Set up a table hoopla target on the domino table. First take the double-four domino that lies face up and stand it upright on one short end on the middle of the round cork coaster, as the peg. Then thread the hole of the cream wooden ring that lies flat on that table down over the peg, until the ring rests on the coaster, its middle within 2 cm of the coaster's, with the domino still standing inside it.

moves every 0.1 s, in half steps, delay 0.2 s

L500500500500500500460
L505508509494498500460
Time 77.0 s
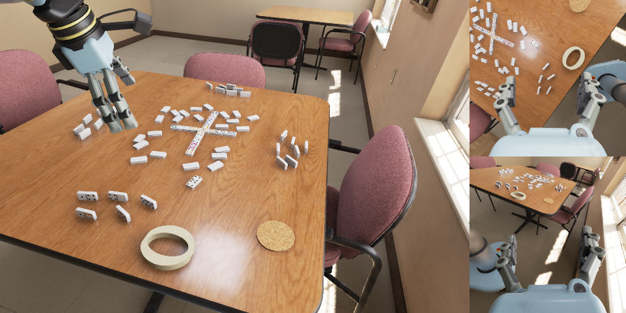C535 R543592212492529595597481514104e478540142 L453558374524592531518527405104e362512375

L511518524483496499460
L516530535469488494460
L519540538460478491460
L519544536456470484473
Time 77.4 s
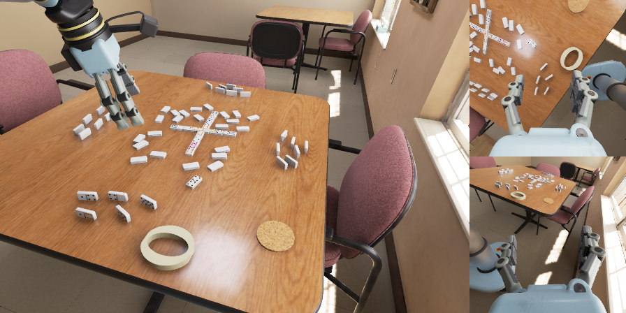C535 R543592212492529595597481514104e478540142 L454560377524594524521519404074e362508376

L520546534455464480500
L520544532454458476500
L519544530455452473500
L517542529459450472500
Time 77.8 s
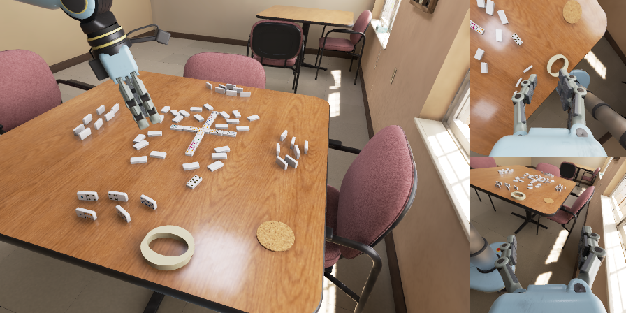C535 R543592212492529595597481514104e478540142 L458570385533594500543485411040e362498380

L518540526460448470500
L515536525464448469500
L513534523466448470500
L512532521466448470500
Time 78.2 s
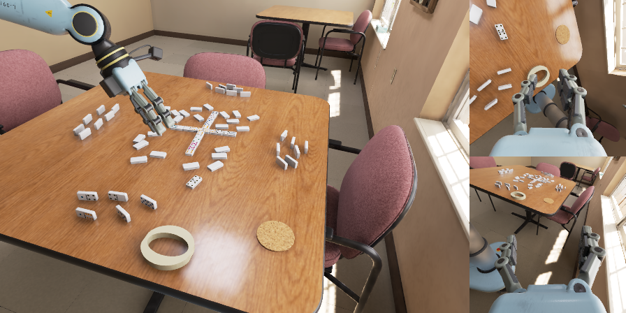C535 R543592212492529595597481514104e478540142 L462578391554583488563450440040e359502377

L512530521468448468500
L512530521470446469500
L510528522470446469500
L510526520468446470500
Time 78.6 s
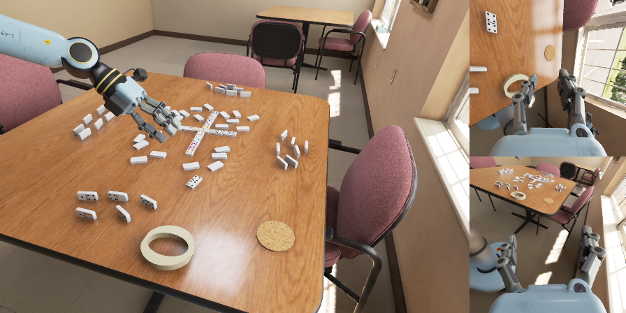C535 R543592212492529595597481514104e478540142 L465585396575566494564426480040e356513371

L508526521469448471500
L508526521471446471500
L508526521471446471500
L506528521469444471500
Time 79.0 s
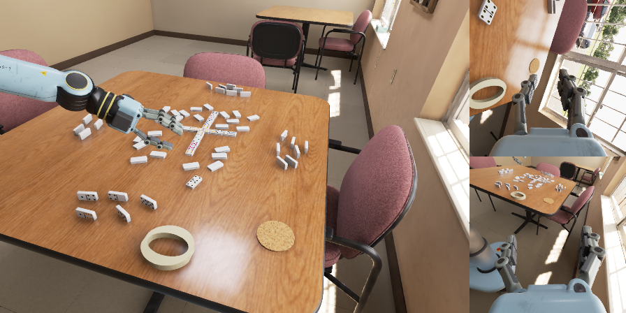C535 R543592212492529595597481514104e478540142 L467591401586549512546414520040e354526360

L506528521467444472500
L507530523468444474500
L507530523468444474500
L505534524466442476500
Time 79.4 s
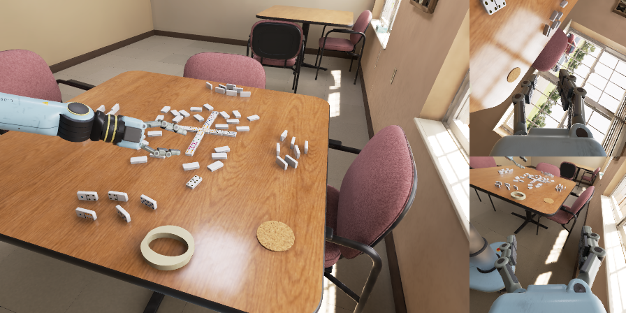C535 R543592212492529595597481514104e478540142 L469597405585537537514416552040e357540348

L505536524465442479500
L503538524463444481500
L505540524463446481500
L505542524463448486500
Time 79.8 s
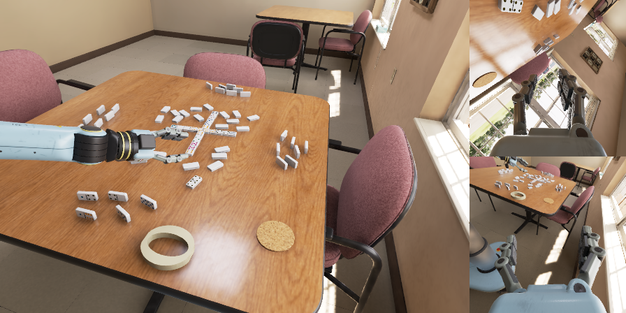C535 R543592212492529595597481514104e478540142 L470604410571536561475433569040e365551337

L505540524464448490500
L505540524462452492500
L504540522463454494500
L504538522464458498500
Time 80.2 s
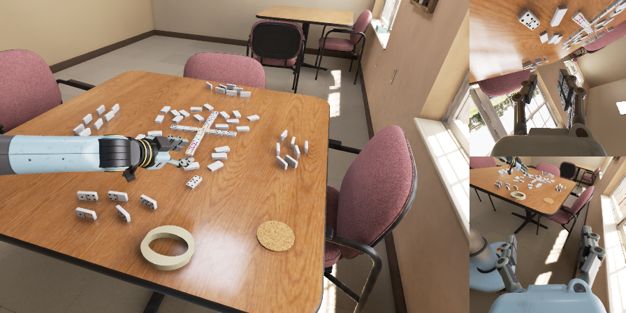C535 R543592212492529595597481514104e478540142 L471613415550548572442456569040e377557332

L506536519465462500500
L505534517467466501500
L504530513470468504500
L503524512474474505500
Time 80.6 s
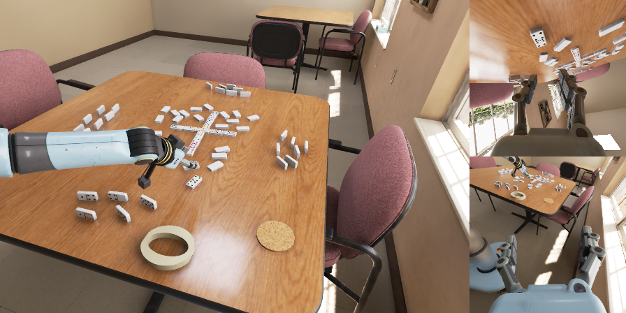C535 R543592212492529595597481514104e478540142 L472621420530566569422475558040e391559335

L503518510476478505500
L500512508484484503500
hold
hold
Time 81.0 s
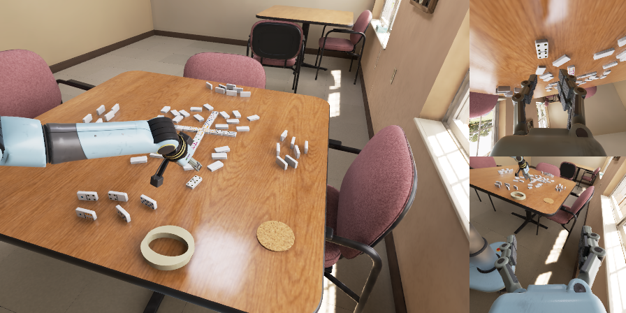C535 R543592212492529595597481514104e478540142 L473626422516579560413482546040e402558340

hold
hold
R500504500 L500506500
R500518500e500518500 L500518500e500518500
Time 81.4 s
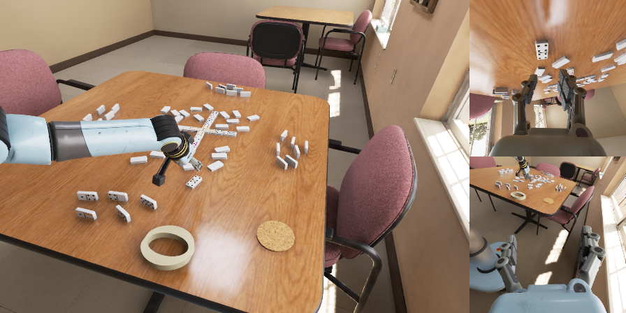C535 R543592212492529595597481514104e478540142 L473627422515579559413483545040e404557341

R500534500e499534498 L500532500e498536501
R500540500e499540496 L499540498e496544501
R500530500e501532496 L500532500e498536501
R499516498e499518498 L500516500e499520502
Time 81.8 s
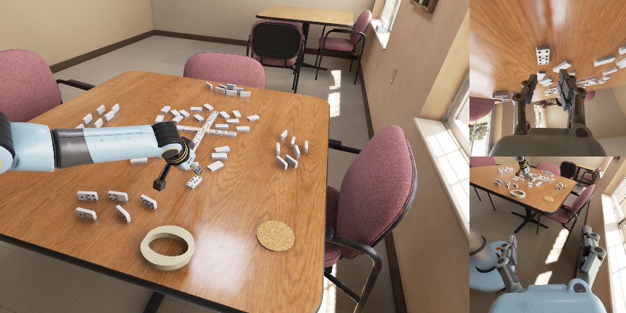C535 R543597213492529595597481514104e478544142 L473632422515579559413483545040e404561341

hold
hold
hold
hold
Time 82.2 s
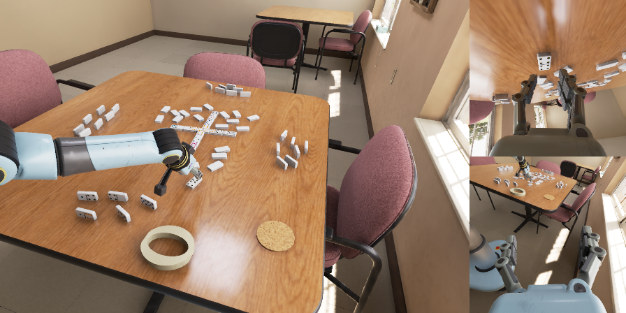C535 R543600212492529595597481514104e478548141 L473635422515579559413483545040e404566341

L498516501
L498530501498500501500
L498534499
L502528499
L499524498
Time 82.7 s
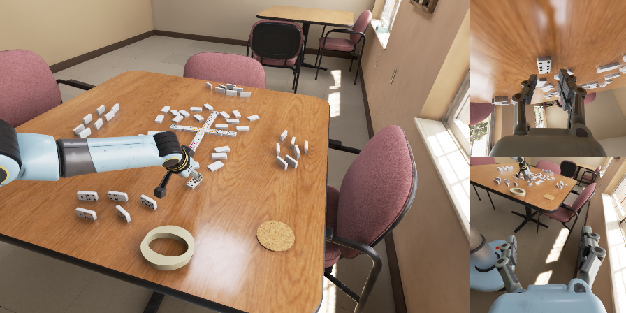C535 R543600212492529595597481514104e478548142 L472638423514580559413482545040e406565341

L499518498
hold
L500502500
hold
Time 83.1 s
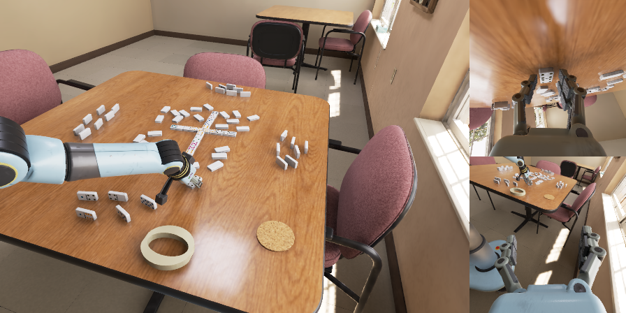C535 R543600212492529595597481514104e478548142 L472643422514580558413483545040e409565341

hold
L500500500500500500460
hold
hold
hold
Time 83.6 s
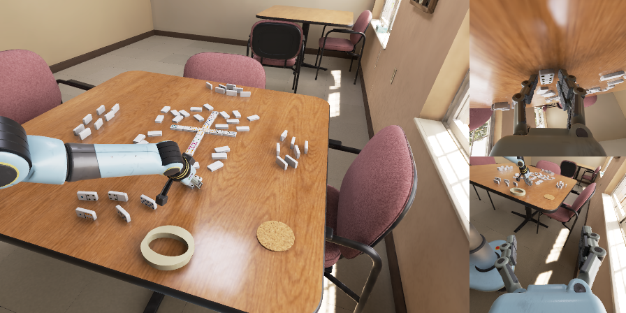C535 R543600212492529595597481514104e478548142 L472644422514580558413483545034e409565341

hold
hold
L500496500
L502480499504502493500
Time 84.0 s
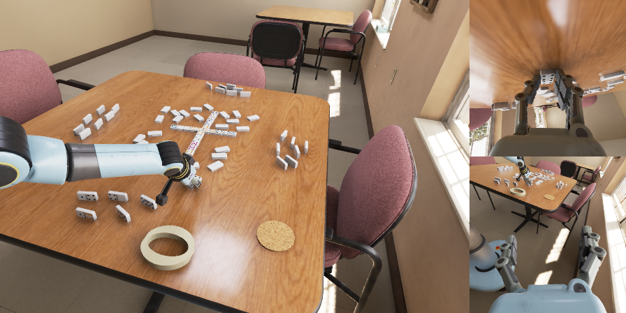C535 R543600212492529595597481514104e478548142 L472644422514580558413483545027e409565341

L505462496506500484500
R498498501 L514448490499494467500
L524442483491484453500
L537444471480478445500
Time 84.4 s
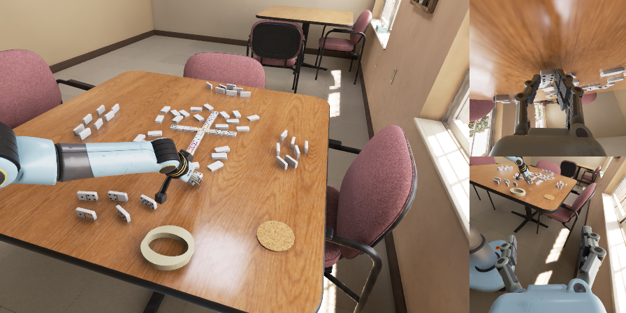C535 R543600212492529595597481514104e478548142 L474639422521577560411489545027e405566340

R500500500 L550448463473476441500
L558458456464474442500
L559468452459472445500
L559476452456472450500
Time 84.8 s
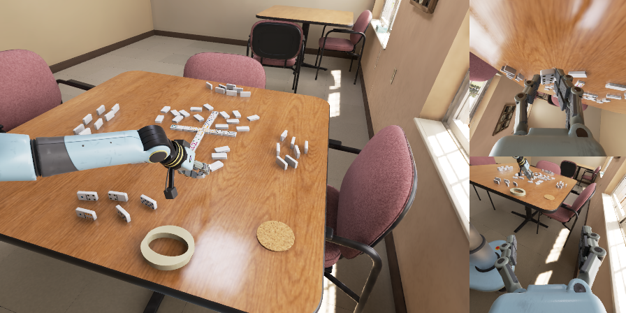C535 R543600212492529595597481514104e478548142 L482627415541574554409531528027e395566339

L558482450453472453500
L560486449449470454500
L560492449448470457500
L559496452445470462500
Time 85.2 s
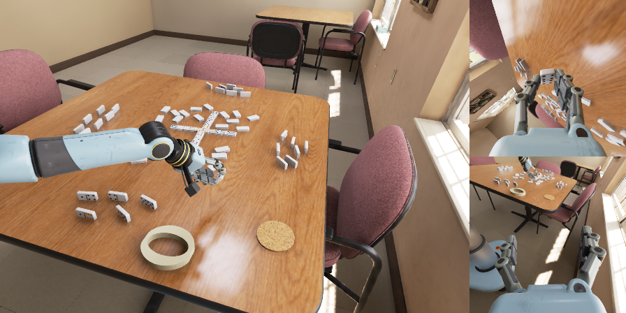C535 R543600212492529595597481514104e478548142 L494622405557571541424565494027e395567338

L557498452444470464500
L555502453443468467500
L555506453441468469500
L553508453440468473500
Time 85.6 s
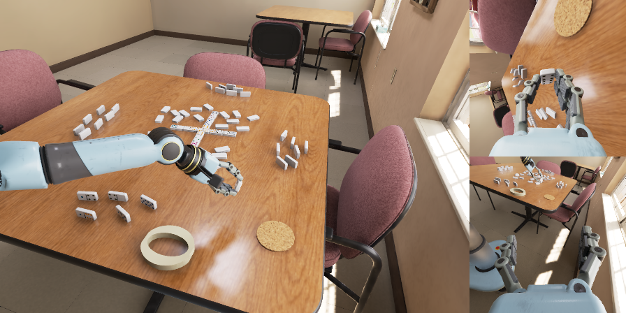C535 R543600212492529595597481514104e478548142 L507622395569567528450572452027e400568336

L552508456439470476500
L550512456440470478500
L548514457438468480500
L543518461442470486500
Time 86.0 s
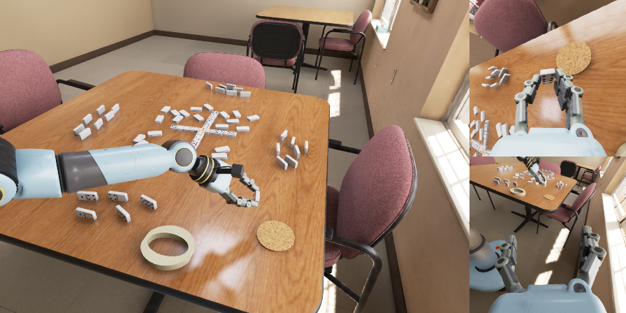C535 R543600212492529595597481514104e478548142 L518624386577562516478550416027e408568333

L538520464447474490500
L535520469456478492500
L528520475465482495500
L516512485479490500500
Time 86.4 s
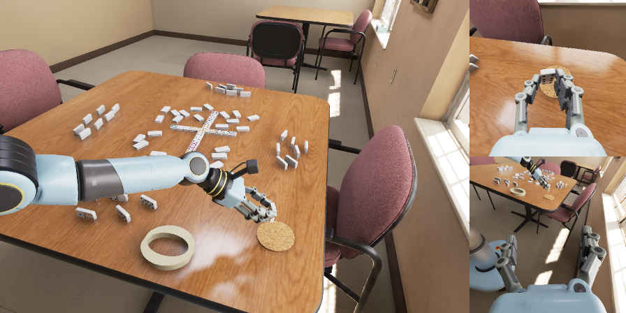C535 R543600212492529595597481514104e478548142 L527628377581559508501512401027e417568331

L505504494
hold
hold
hold
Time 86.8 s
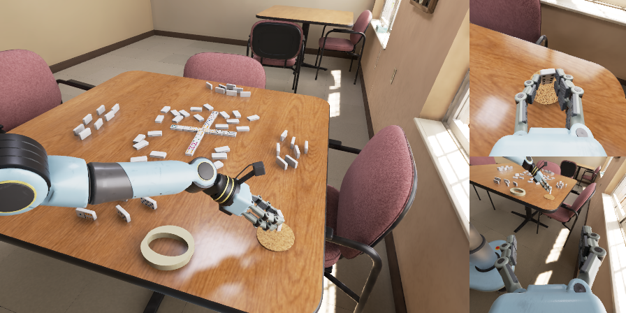C535 R543600212492529595597481514104e478548142 L530630375581559505507499400027e422567330

hold
L500514500498500499500
L502526499
L502530499498500499500
L502524499
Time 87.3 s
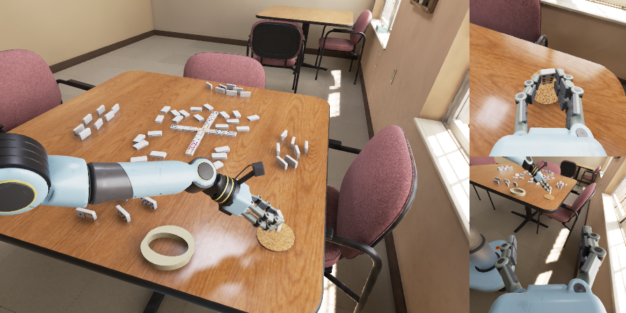C535 R543600212492529595597481514104e478548142 L530631375581558505507499400027e423566331

L500518500
L500512500
hold
L498506499
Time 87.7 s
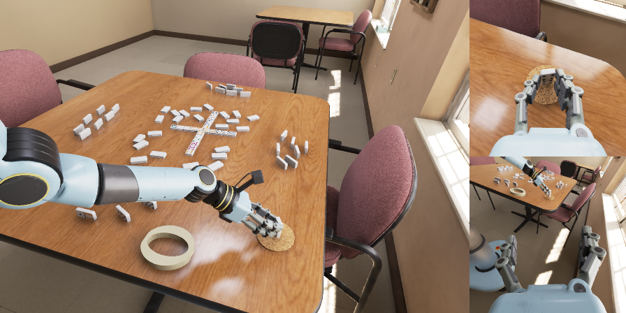C535 R543600212492529595597481514104e478548142 L531636375581558504507498400027e426565332

hold
hold
L498506499499500502519
hold
hold
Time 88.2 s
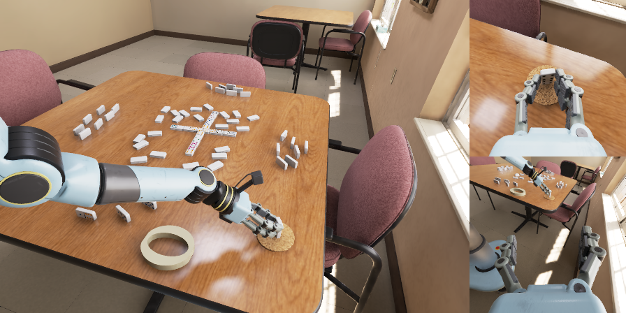C535 R543600212492529595597481514104e478548142 L531636375582557505507498400027e427564332

hold
hold
hold
L496494501
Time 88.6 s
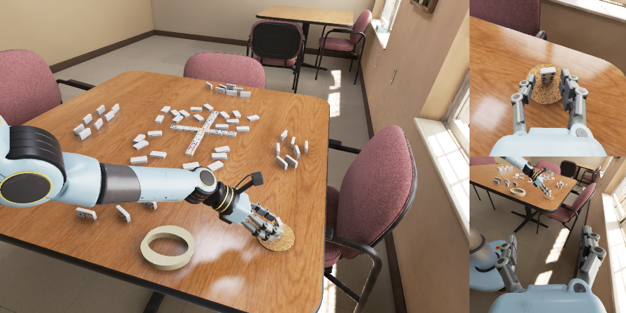C535 R543600212492529595597481514104e478548142 L531637375581558504507497400046e427564332

L487482499
L475470499500504500500
L464460498500514500500
L455456496501526502500
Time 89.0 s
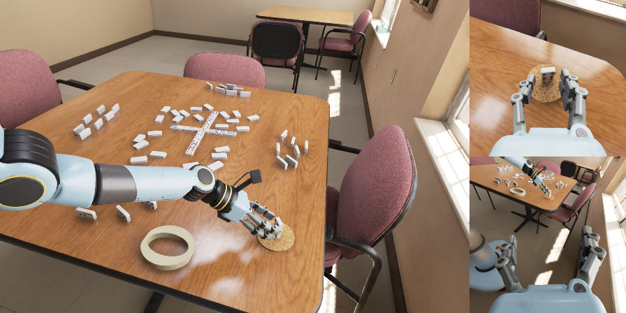C535 R543600212492529595597481514104e478548142 L529635375581558504507497400046e425565332

L450456494500538506500
L448458492500546506500
L443460491502550506500
L437466491502552506500
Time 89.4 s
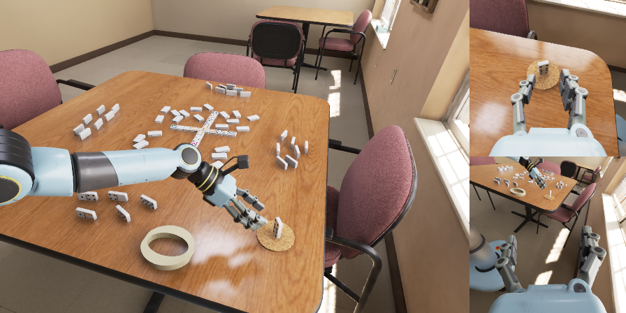C535 R543600212492529595597481514104e478548142 L520626374578561488486498401046e414567334

L434470494502552506500
L432474495502552506500
L429478493502554508500
L427484492504554507500
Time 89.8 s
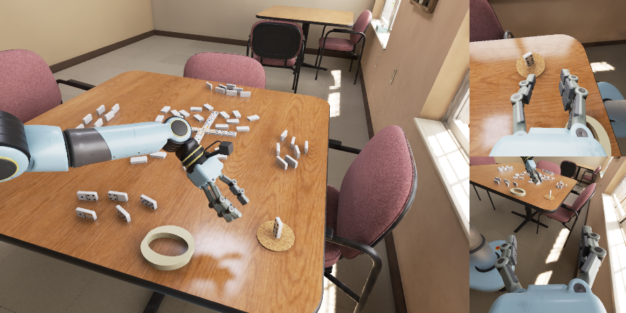C535 R543600212492529595597481514104e478548142 L506619372567565463452499412046e407564343

L424490495504554505500
L420496496504556505500
L420502496506556505500
L420508496506556505500
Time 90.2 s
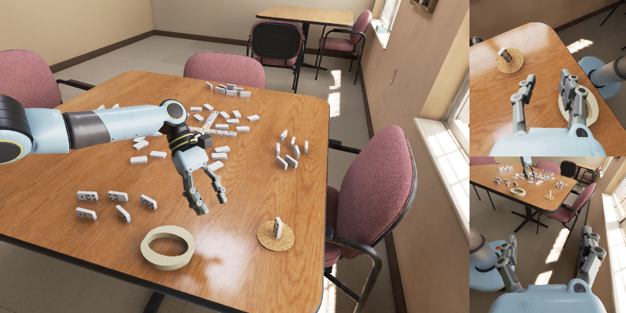C535 R543600212492529595597481514104e478548142 L491617371546569444423499436046e405560350

L420514496505558503500
L420520496507558502500
L420528498507558502500
L422532497507558502500
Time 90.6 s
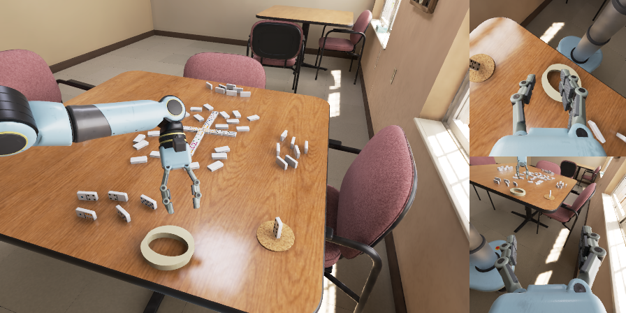C535 R543600212492529595597481514104e478548142 L474619370519573434404500471046e406558353

L430536497506556500500
L441536498506550498500
L450536500506544498500
L465526500504532501500
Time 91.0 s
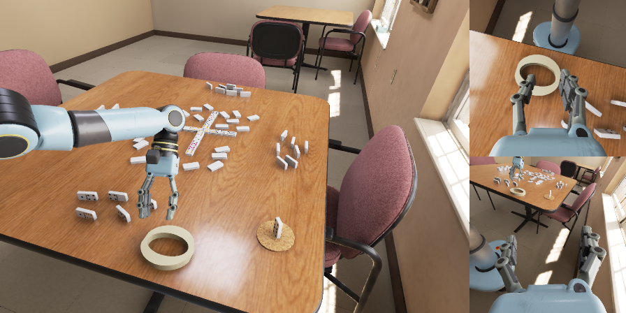C535 R543600212492529595597481514104e478548142 L459626369493577436401500511046e407559352

L483514499502516501500
hold
hold
hold
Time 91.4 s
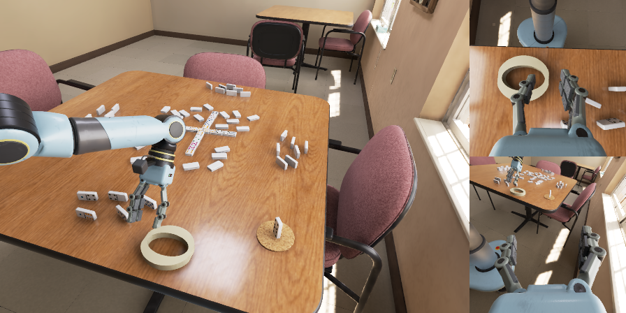C535 R543600212492529595597481514104e478548142 L453631369482579441404500529046e408560350

L500512494
L499526490
L499532490
L498530494
L499526496
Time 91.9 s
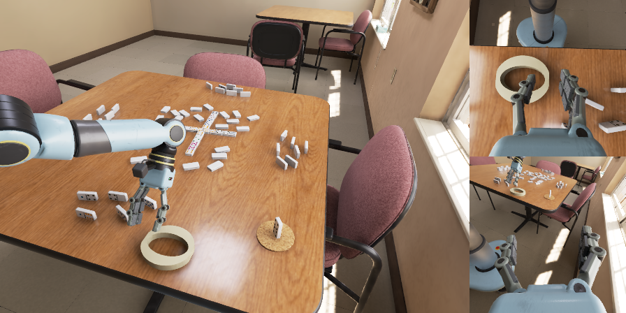C535 R543600212492529595597481514104e478548142 L453634368482579441404500529046e409561349

L499522498
L500520500
L500516500
L500510500
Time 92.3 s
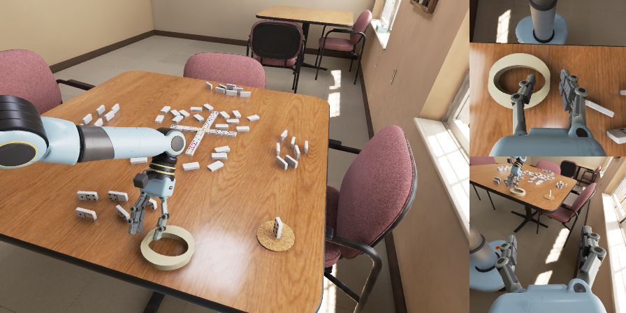C535 R543600212492529595597481514104e478548142 L453640367482578441404500529046e413560349

hold
hold
hold
L500498500500500500460
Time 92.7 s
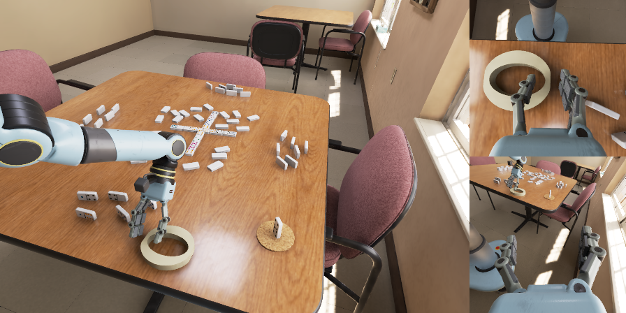C535 R543600212492529595597481514104e478548142 L453642367482579441404500529046e415560349

L500498500500500500460
L500500500500500500460
L498500501500500500462
hold
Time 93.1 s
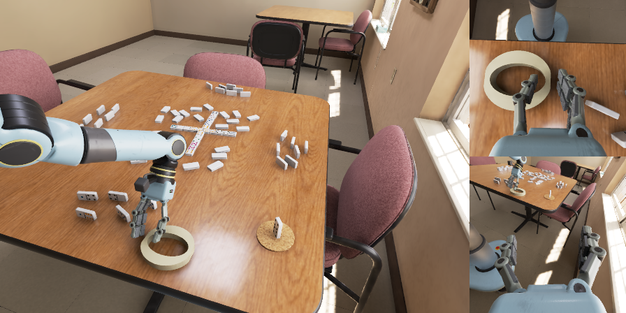C535 R543600212492529595597481514104e478548142 L453642367482579441404500529032e414560349

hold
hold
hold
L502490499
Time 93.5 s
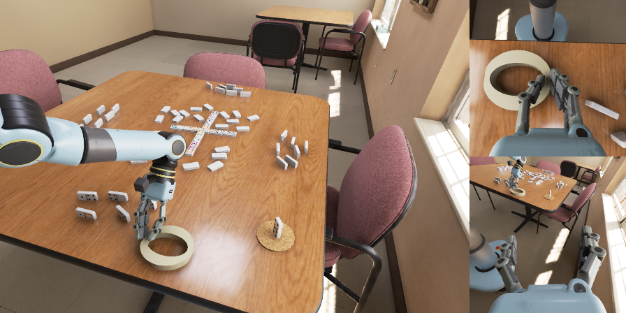C535 R543600212492529595597481514104e478548142 L452642367482579441404500529011e414560349

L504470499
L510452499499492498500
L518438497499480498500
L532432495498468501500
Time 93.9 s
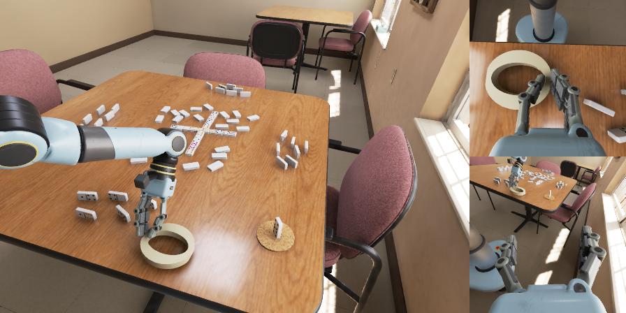C535 R543600212492529595597481514104e478548142 L453638367482579441404500528012e413561348

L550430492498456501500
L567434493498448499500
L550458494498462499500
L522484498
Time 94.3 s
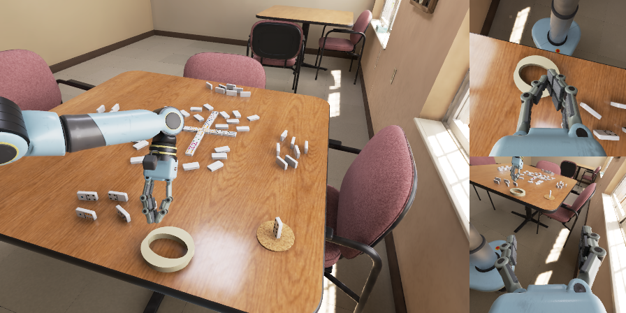C535 R543600212492529595597481514104e478548142 L461624366498579439400500503000e404561349

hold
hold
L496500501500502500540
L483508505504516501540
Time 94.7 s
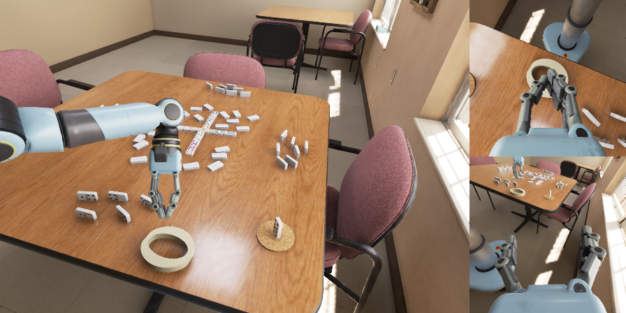C535 R543600212492529595597481514104e478548142 L466620366505579438400500491000e403561350

L467516509510532499540
L457528510512544499540
L454536513514548498528
L460538512514548498500
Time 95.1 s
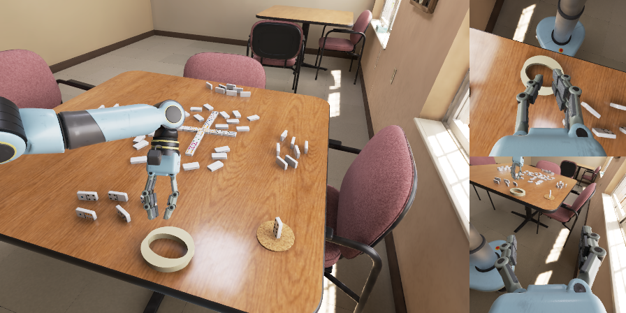C535 R543600212492529595597481514104e478548142 L462623367496581442400500507025e403561350

L467534509512542497500
L483522505508526498500
L492508502
hold
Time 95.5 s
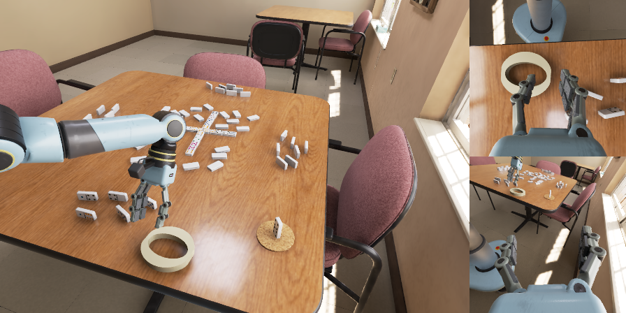C535 R543600212492529595597481514104e478548142 L454631369482586453407501538047e404563347

hold
L498514494
L497528488
L495534489500498500500
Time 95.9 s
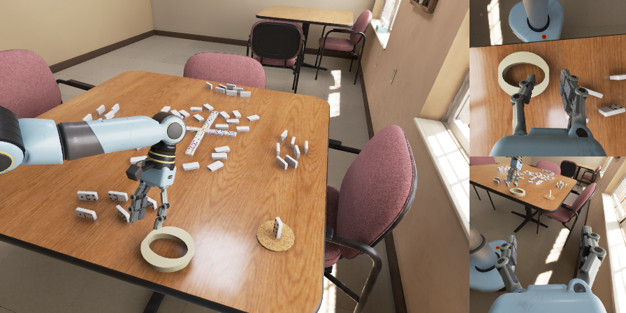C535 R543600212492529595597481514104e478548142 L454631369481587454408500539047e404563346

L496532495
L498528499
L499524498500500500500
L502520499
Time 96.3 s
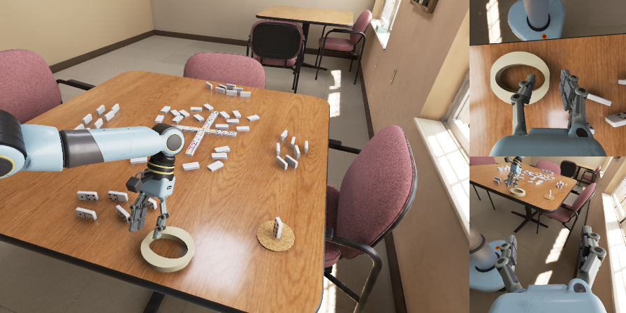C535 R543600212492529595597481514104e478548142 L453638367481587454408500538047e405564344

L500516500
L500510500
hold
hold
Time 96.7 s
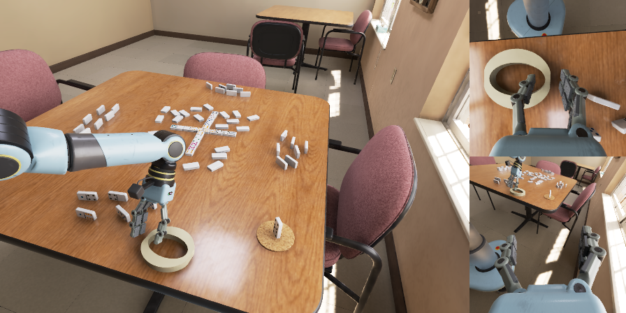C535 R543600212492529595597481514104e478548142 L453643367481586454408500538047e408564344

hold
L498498501500500500460
L498498501500500500460
L500500500500500500460
L500500500500500500461
